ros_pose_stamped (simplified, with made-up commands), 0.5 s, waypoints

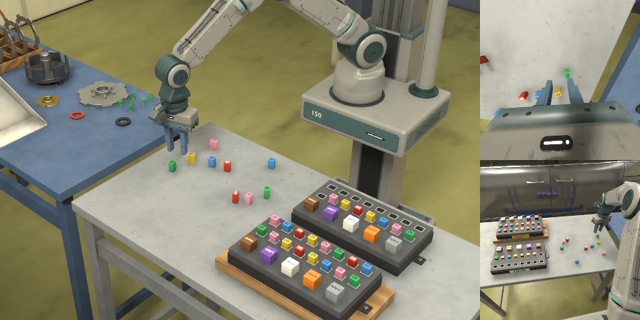R 622 -210 78, 0 1 -100, 24 -97 -1, 29. Camera 1736 888 1107, -64 -51 -57, -62 78 0
pose: {position: {x: 0.6219, y: -0.2102, z: 0.0784}, orientation: {x: -0.993, y: -0.121, z: -0.001, w: 0.003}}
gripper: {position: 0.0292}

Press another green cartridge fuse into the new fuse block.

pose: {position: {x: 0.6274, y: -0.2277, z: 0.0550}, orientation: {x: -0.996, y: -0.094, z: -0.004, w: 0.004}}
